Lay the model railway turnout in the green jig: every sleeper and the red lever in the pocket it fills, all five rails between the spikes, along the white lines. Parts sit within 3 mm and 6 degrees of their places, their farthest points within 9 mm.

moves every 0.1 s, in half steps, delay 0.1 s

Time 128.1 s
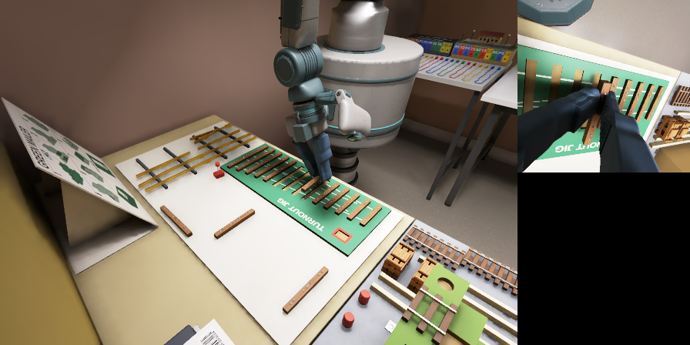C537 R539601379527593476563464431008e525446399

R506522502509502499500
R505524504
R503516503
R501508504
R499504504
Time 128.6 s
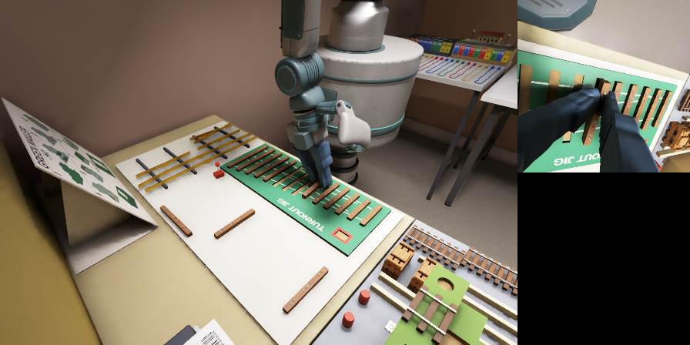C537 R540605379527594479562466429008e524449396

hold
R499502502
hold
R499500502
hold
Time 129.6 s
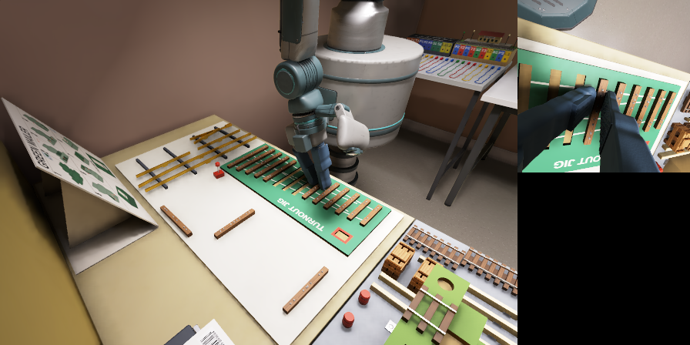C537 R540606378528594479562466429013e524451396

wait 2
R501482503
R497468501
R483462493
R462468480497500501500
R436478465496500501500
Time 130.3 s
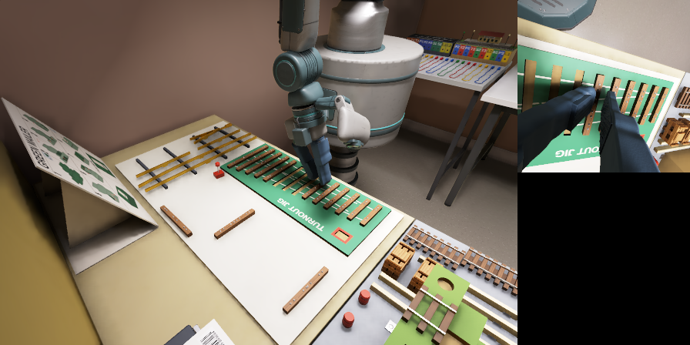C537 R538601378527594479562466429013e525446399

R416486455494500500500
R405494449493500502500
R404496447493502502500
R404496447493502502500
R405496449492500504500
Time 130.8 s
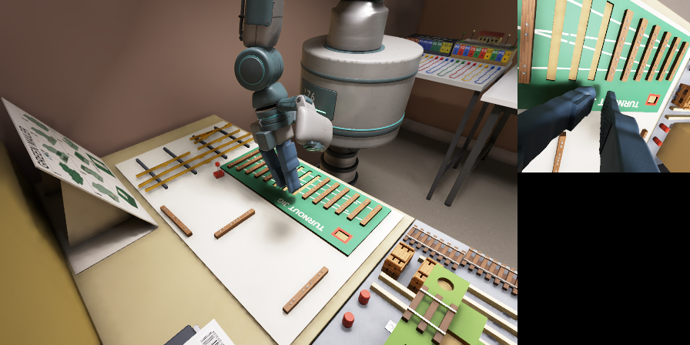C537 R517599365526593474562463431013e517447403

R413500451492500504500
R425506458
R445512468495502503500
R462516480
R483512493
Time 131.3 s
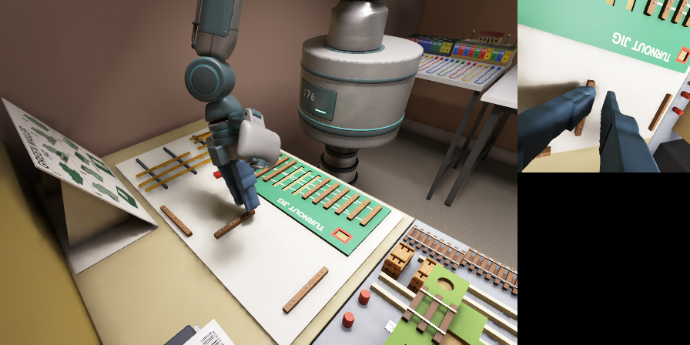C537 R496600353525592470562461432013e509455404

R494502498
hold
hold
R501510503
R502522501502498501500
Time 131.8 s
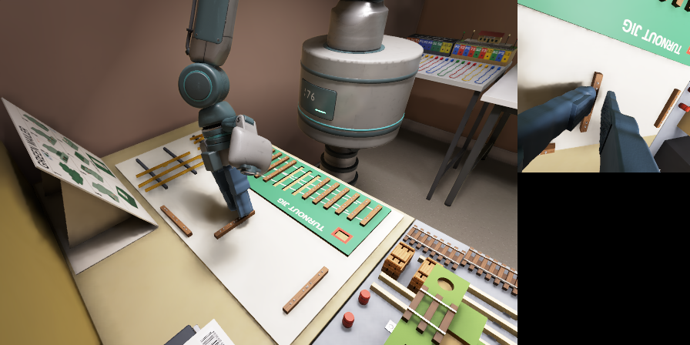C537 R494602352524592469562461432013e508457403

R502528501
R502524501
R501516504
R499508504
hold
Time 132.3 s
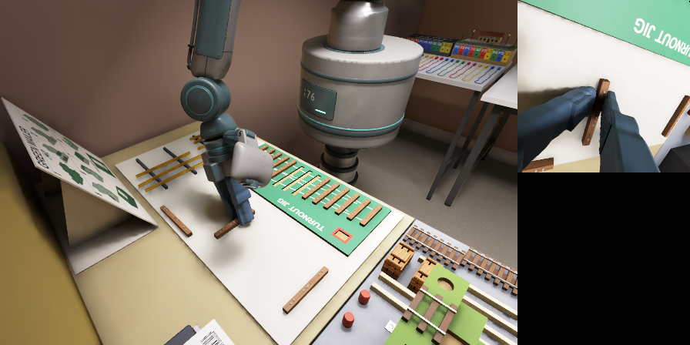C537 R494608352524592470563461433013e506462401

hold
R502502501500500500497
hold
hold
R499500502498500499497
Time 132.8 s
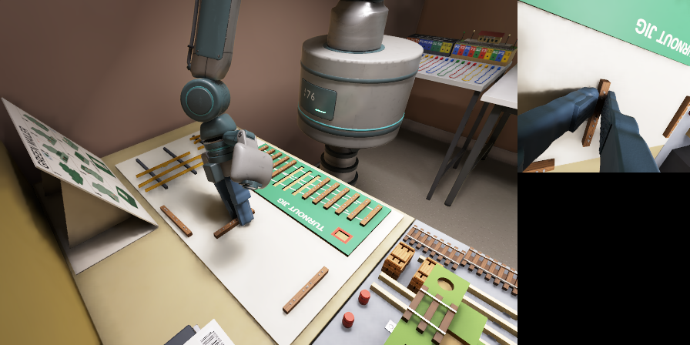C537 R494609352524592470563462432009e506463401

hold
hold
hold
hold
R501478503
R503458503
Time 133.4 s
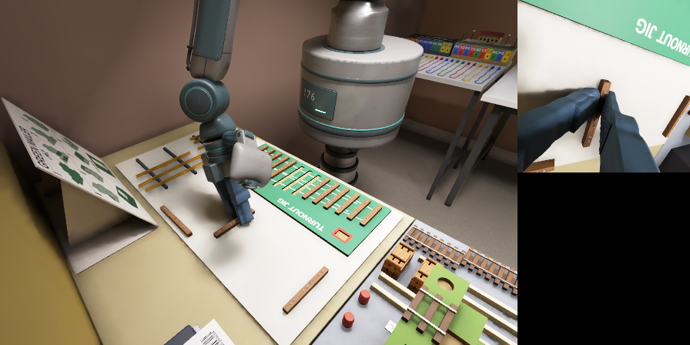C537 R494608352525592470563461433008e506463401

R515448511
R534456525502500501500
R557468545503500499500
R576482558504500499500
R585494564504500499500
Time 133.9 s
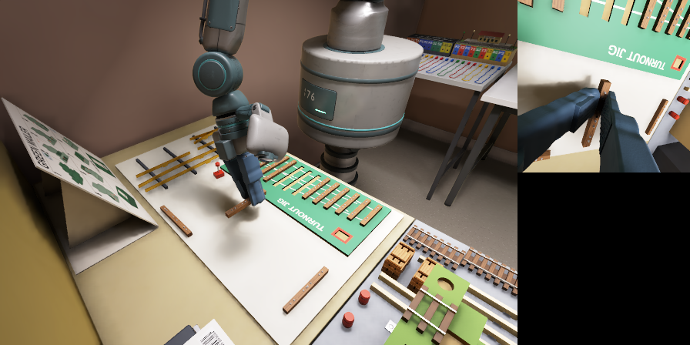C537 R502598358525592471563462432008e511452405

R586498565504500499500
R586498567503498497500
R586500567503498497500
R579502563504500499500
R573506554504500499500
